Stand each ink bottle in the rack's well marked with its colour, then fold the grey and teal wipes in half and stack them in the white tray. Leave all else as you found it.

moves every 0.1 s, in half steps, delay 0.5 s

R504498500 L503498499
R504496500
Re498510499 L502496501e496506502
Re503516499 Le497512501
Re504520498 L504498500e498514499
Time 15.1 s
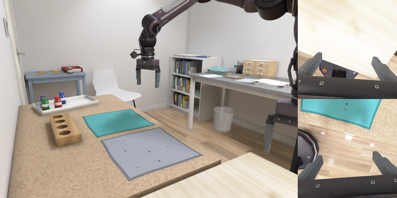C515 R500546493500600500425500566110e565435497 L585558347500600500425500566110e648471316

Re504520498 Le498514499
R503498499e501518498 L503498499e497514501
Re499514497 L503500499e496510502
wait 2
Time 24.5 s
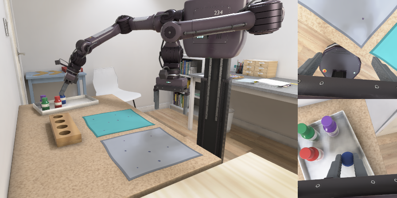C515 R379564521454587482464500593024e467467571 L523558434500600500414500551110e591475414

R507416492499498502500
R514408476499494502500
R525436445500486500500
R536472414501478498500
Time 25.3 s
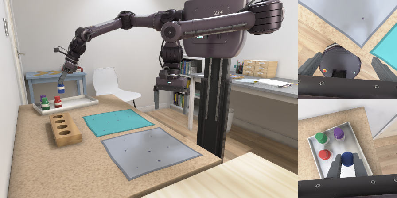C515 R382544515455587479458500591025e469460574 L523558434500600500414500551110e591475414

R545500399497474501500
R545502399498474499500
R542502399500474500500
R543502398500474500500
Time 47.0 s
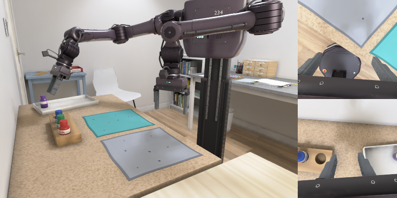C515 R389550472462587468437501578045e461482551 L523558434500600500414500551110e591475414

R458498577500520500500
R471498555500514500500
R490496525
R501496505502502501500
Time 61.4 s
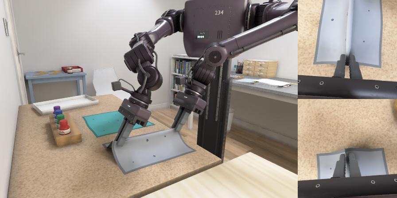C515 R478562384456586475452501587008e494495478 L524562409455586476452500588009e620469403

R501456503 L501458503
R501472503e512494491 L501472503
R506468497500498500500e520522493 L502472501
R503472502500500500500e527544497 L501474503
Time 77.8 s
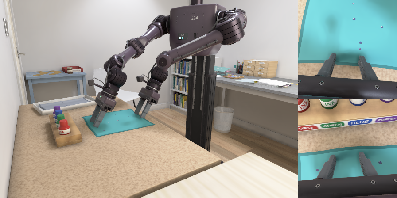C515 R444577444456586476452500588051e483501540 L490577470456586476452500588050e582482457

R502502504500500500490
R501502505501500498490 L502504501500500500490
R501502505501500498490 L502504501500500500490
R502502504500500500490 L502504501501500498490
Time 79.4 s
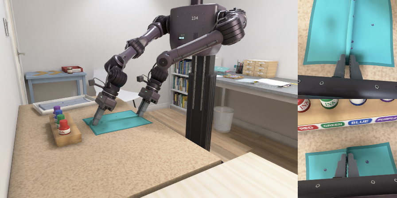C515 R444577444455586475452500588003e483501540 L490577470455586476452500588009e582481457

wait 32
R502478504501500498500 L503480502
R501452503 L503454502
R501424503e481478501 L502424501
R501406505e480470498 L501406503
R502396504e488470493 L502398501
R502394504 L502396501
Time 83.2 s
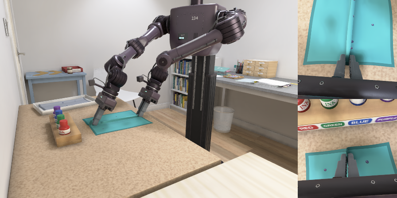C515 R444576444455586476452500588003e482501540 L490576470456586476452500588009e582480457

R502394501 L502396501e504450498
R502396501 L502398501e500448500
R503410502 L501410503e503454502
R503428502 L502430504
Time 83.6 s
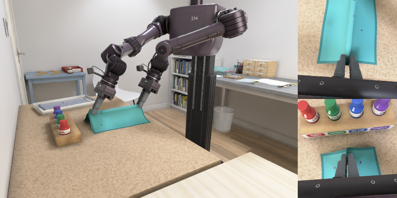C515 R443562444456586476452500588003e478498542 L490562470456586476452499588009e584474455

R503456502 L502460501
L502488501
hold
hold
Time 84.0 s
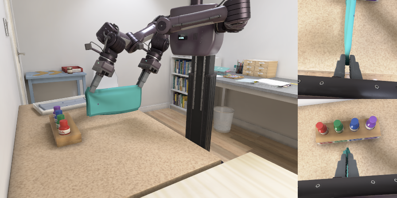C515 R443537444456586475452501588003e477491539 L490537470456586476452500588009e586460454

hold
hold
R501498505 L501498505
R500498507
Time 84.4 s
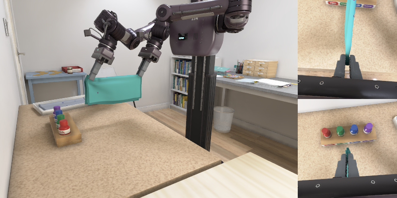C515 R443529444456587476452500588003e478488537 L490529470456587476452500588009e586458454

L500498504
hold
hold
hold
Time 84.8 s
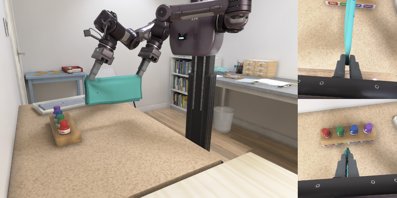C515 R443529444456586476452500588003e478488537 L490529470456587476452500588009e586458454

hold
L502500501
hold
hold
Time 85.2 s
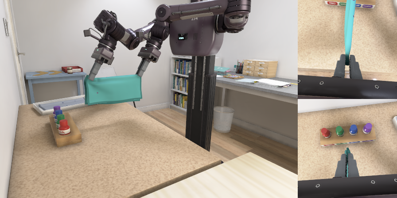C515 R443529445456587476452500588003e478489538 L490529470456587476452500588009e586458455

hold
hold
hold
hold
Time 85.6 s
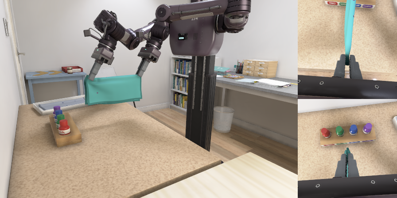C515 R443529445456586476452500588003e478489538 L490530470456587476452500588009e586458455

B500497500
B499491501
B498482501
B498474502
B498466502
B497459502
B497453503
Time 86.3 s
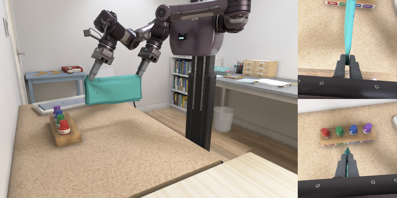C515 R443529445456586476452500588003e476489539 L490530471456587476452499588009e585458456

B496448504
B496444504
B496441504
B495438504
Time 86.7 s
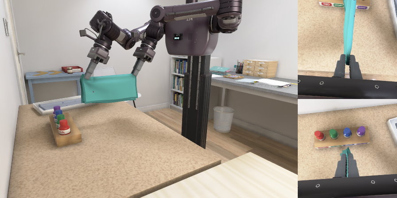C515 R434529453456586476452500588003e466489548 L481530479456587476451499587009e574458466

B495436504
B495437504
B496438504
B496440504
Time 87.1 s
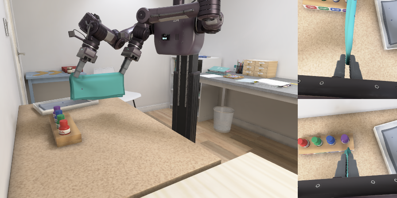C515 R418529467456586475451500587003e447489562 L464530493456587475450500587009e557458482

B496443504
B496447504
B497452504
B497458503
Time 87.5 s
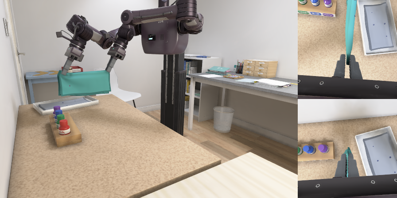C515 R397529484457586475450500586003e426489580 L443530511457587475449500586009e537458500

B497465502
B498473502
B499480501
B499488501
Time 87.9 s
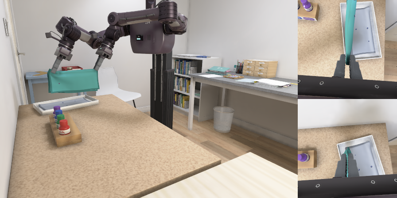C515 R379530498457587474448500586003e408489594 L425530526457587474448500585009e520458516

hold
hold
hold
hold
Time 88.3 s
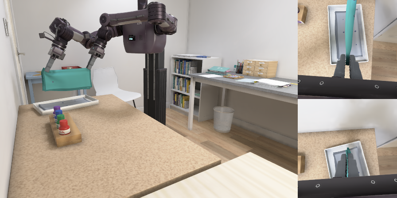C515 R369529507457587474448500585003e399488601 L415530534457587474448500585009e511458524

hold
hold
hold
hold
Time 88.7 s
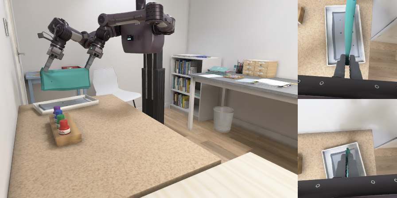C515 R368529507457586474448500585003e398489602 L414530535457587474447500585009e510458524

R515508478495494497500 L509508484498494499500
R529518454490488494500 L516518468495490497500
R536524438488486493500 L520526456493486496500
R540528431485484489500 L522530453491484495500
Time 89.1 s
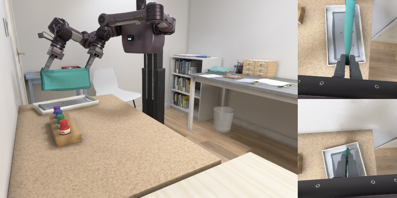C515 R368529507457586474448500585003e398489602 L413530535457587474447500585009e510458524

R540536435482484487500 L522538457491486495500
R532546449480488486500 L516546468491488495500
R516554477480492486500 L508552486491492492500e470520508
R499556502479496484500 L497556505491498492500e459520511
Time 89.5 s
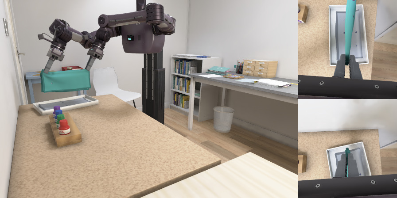C515 R372532500462586467443506582003e400488600 L415532531460587470443502582009e511459524

R483552522479500484500 L483550522491500492500
R476542534481500485500 L474540533492500493500
R473538540485500489500 L471538539494500494500
R471538539491500492500 L471538539495500497500
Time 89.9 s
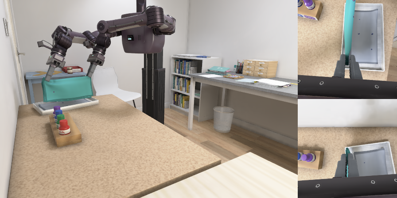C515 R379542487474585454437521575003e403491599 L419542522467586461435510576009e508463525

R471540539 L472540537
R471542539498500499500 L472542537
R474542538 L472542537
R475544536e489506519 L473542535e462526534
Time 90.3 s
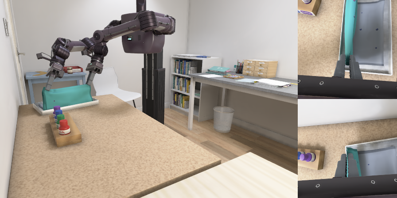C515 R374553492483580442440538570003e396502611 L415553526472585455436518574009e496468530

R475540532 L477540533e467524534
R480536527 L481534528e474524529
R493522517 L491520516
R499504506
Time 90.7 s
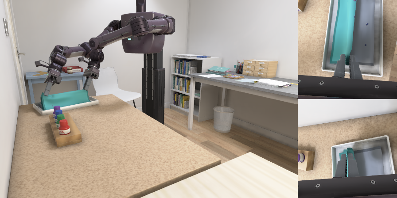C515 R368562500486578440441542569003e393508619 L408563535473585454436520574009e487475537

hold
hold
hold
hold
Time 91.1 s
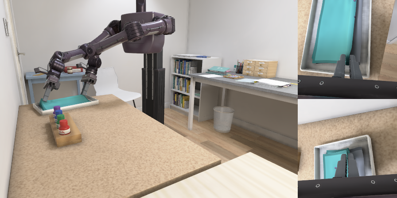C515 R362572506486578440441542569003e391509623 L402571541473585454436520574009e482480543

R502498501 L502498501
R500498500
L503498499
hold
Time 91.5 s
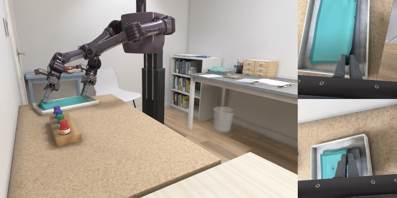C515 R362571506486578440441542569003e391509623 L403571541473585454436520574009e482480543

hold
hold
R503496502500500500519 L502498501500500500513
hold
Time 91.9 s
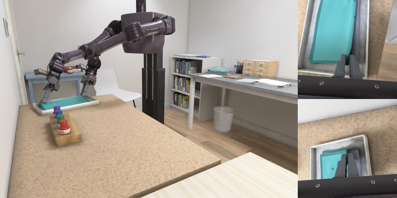C515 R362572506486578440441542569003e391509623 L402571541473585454436520574009e482480543

hold
hold
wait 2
R502486504 L502486504
R501464510 L501464510
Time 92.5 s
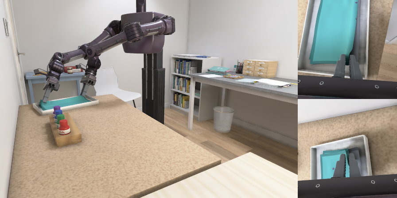C515 R362571506486578440441542569021e391509623 L402571541473585454436520574021e481480543

R506444517502500504504 L506444513502500501504
R519432520508500507500 L519432520502500504500
R533428519514500512513 L538426522506500506513e531464467
R549428515522500517500 L558428524511500509500e550466457
R559428513528500523520 L571430525513500510509e561464454
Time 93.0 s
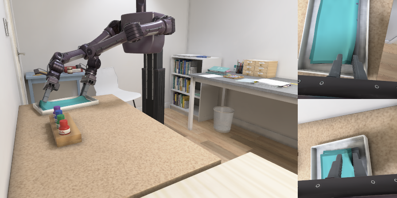C515 R362569507486578440441542569022e390509624 L402569541473585454436520574022e481478543

R562428513530500524500 L574432524512500511500e559448458
R554434515526500522505 L567438525513498510506e555442469
R546440513521500519500 L556446523512498507500e548458477
R533460510515500513500 L538464518507500504500e538488483
